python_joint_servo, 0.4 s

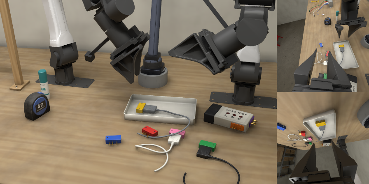R joints 59 -12 122 36 73 -25, 195 -10 113, 1 61 -80, -100 1 -1, 51. L joints 2 -10 110 67 37 80, 303 130 240, 10 -80 -59, -93 13 -34, 36. Camera 1087 266 554, -85 -25 -47, -27 96 -2
right.servo_j([1.032, -0.205, 2.123, 0.637, 1.267, -0.438])
right.gripper.move(0.051)
left.servo_j([0.033, -0.177, 1.927, 1.175, 0.649, 1.401])
left.gripper.move(0.036)

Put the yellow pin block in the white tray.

finish()
